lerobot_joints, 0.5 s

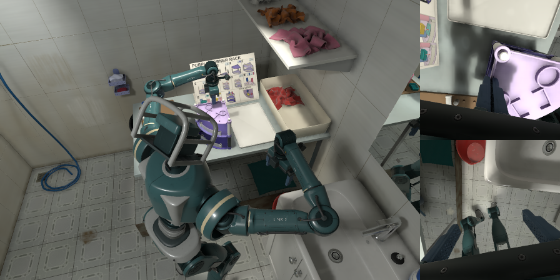R joints 107 52 -85 116 -72 101 -104, 381 -202 227, 0 0 -100, -18 -98 0, 110. L joints 110 55 -97 84 -79 100 -2, 503 342 221, 1 0 -100, -53 -85 0, 2. Torso joints 393. Base. Camera -224 -542 1165, 41 54 -74, 75 -66 -6
{"right_j1.pos": 107.1, "right_j2.pos": 52.3, "right_j3.pos": -85.4, "right_j4.pos": 116.5, "right_j5.pos": -72.3, "right_j6.pos": 101.4, "right_j7.pos": -103.6, "right_grip.pos": 100, "left_j1.pos": 110.0, "left_j2.pos": 54.6, "left_j3.pos": -97.5, "left_j4.pos": 83.7, "left_j5.pos": -79.4, "left_j6.pos": 99.7, "left_j7.pos": -2.5, "left_grip.pos": 2, "t1.pos": 393.2, "forward.pos": 0.0, "left.pos": 0.0, "turn_left.pos": 0.0}

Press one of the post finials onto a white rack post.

{"right_j1.pos": 107.1, "right_j2.pos": 52.3, "right_j3.pos": -85.4, "right_j4.pos": 116.5, "right_j5.pos": -72.3, "right_j6.pos": 101.4, "right_j7.pos": -103.6, "right_grip.pos": 100, "left_j1.pos": 110.3, "left_j2.pos": 54.6, "left_j3.pos": -97.4, "left_j4.pos": 83.7, "left_j5.pos": -79.3, "left_j6.pos": 100.1, "left_j7.pos": -2.2, "left_grip.pos": 13, "t1.pos": 393.2, "forward.pos": 0.0, "left.pos": 0.0, "turn_left.pos": 0.0}
